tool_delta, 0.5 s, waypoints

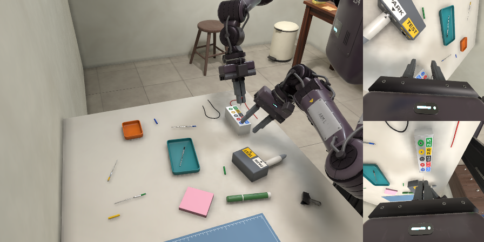R 195 549 844, 16 87 -48, 95 0 32, 3. L 216 589 760, -59 81 3, -77 -58 27, 40. Base. Camera 673, 0 60 80, 100 1 0

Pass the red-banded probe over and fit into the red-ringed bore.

R504500504500500500498 L500500500 B500500500
